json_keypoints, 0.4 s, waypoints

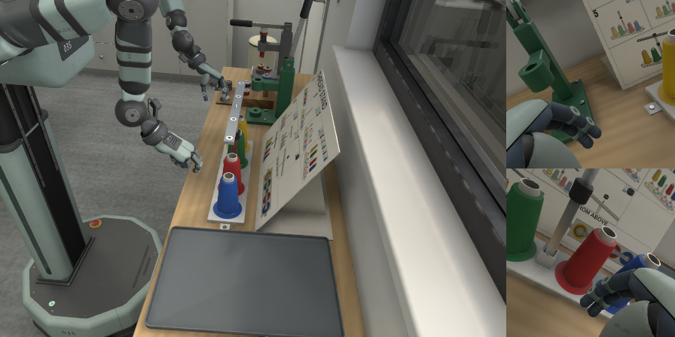R 403 -98 846, 6 27 -96, 97 -26 -1, 39, tips 13 13 105, 19 65 105, 5 65 105, -9 34 56. L 423 259 857, 7 -41 -91, -98 -18 0, 40, tips 13 -13 104, 20 -65 105, 5 -66 106, -8 -34 56. Base. Camera 583 -820 1430, -1 78 -62, 100 6 7
{"right": {"points": [395.8, -130.1, 961.5, 374.8, -90.2, 846.4, 432.1, -105.4, 846.0], "thumb": [12.5, 13.5, 104.6], "index": [19.5, 65.1, 105.1], "middle": [5.5, 65.4, 105.4], "ring": [-8.7, 33.9, 55.7]}, "left": {"points": [414.7, 308.6, 965.3, 394.0, 253.5, 856.6, 452.8, 264.2, 856.4], "thumb": [12.6, -13.0, 104.2], "index": [20.0, -65.2, 104.9], "middle": [5.1, -65.6, 105.6], "ring": [-8.3, -33.9, 55.8]}, "base": [0.0, 0.0, 0.000]}

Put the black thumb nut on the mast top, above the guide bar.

{"right": {"points": [394.5, -126.4, 962.4, 373.6, -87.2, 847.0, 430.7, -102.4, 846.7], "thumb": [12.6, 13.2, 104.6], "index": [19.5, 65.3, 105.1], "ring": [-8.7, 33.9, 55.8]}, "left": {"points": [413.6, 312.1, 964.8, 392.9, 256.4, 856.3, 452.1, 267.3, 856.2], "thumb": [12.8, -13.1, 104.2], "index": [20.0, -65.3, 104.9], "middle": [5.1, -65.1, 105.1], "ring": [-8.2, -33.9, 56.1]}, "base": [-59.2, 84.2, -0.001]}
